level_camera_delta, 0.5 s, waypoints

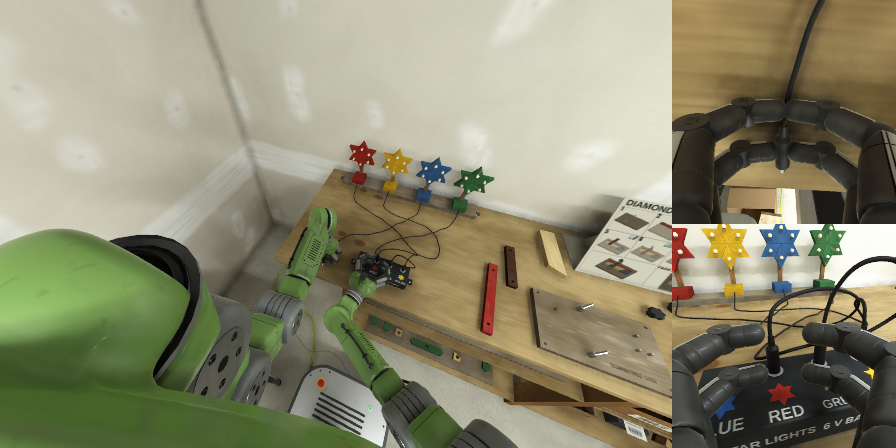R 157 728 405, 59 1 81, 81 -1 -59, 26, tips 18 -21 131, 18 21 131, -18 21 131, -18 -21 131. L -38 796 462, 1 100 6, 94 1 -34, 0, tips 19 7 130, 18 -6 130, -18 -11 129, -18 10 129. Base. Camera 803, 0 78 62, 100 0 0

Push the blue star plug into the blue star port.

R624457410445496521499t500500500i500501500m500501500r500500500 L528438497549458490500t500483487i500526478m500524484r500477483 B500500500
